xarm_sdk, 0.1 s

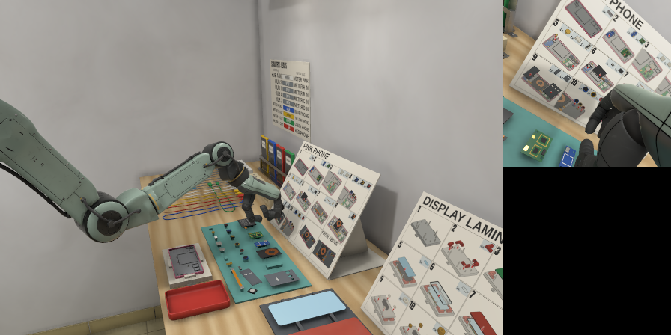R 616 409 80, 2 0 -100, 97 23 2, 3, tips 22 40 128, 24 72 131, 8 52 90, -13 48 80. Camera 619 -724 603, -3 96 -29, 100 1 -5
arm.set_servo_cartesian([616.3, 409.0, 80.3, 178.8, 0.0, 103.1])
arm.set_gripper_position(21)
arm.move_thumb(22.0, 40.2, 128.5)
arm.move_index(24.3, 72.0, 130.9)
arm.move_middle(7.9, 52.3, 89.9)
arm.move_ring(-13.5, 48.3, 80.1)

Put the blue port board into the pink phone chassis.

arm.set_servo_cartesian([616.3, 408.0, 72.2, 178.8, 0.0, 103.1])
arm.set_gripper_position(22)
arm.move_thumb(22.4, 40.0, 129.2)
arm.move_index(24.2, 72.2, 131.0)
arm.move_middle(7.9, 52.3, 90.0)
arm.move_ring(-13.5, 48.3, 80.2)
